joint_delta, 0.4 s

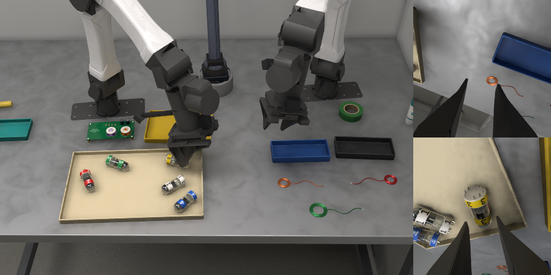R joints 43 2 123 36 90 -27, 296 -106 32, 23 22 -95, -92 36 -14, 39. L joints 34 -1 108 57 88 35, 292 106 112, 22 -18 -96, 1 98 -19, 39. Camera 1167 -111 955, -71 5 -70, 9 100 -2

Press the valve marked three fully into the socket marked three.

R503516511475501502499
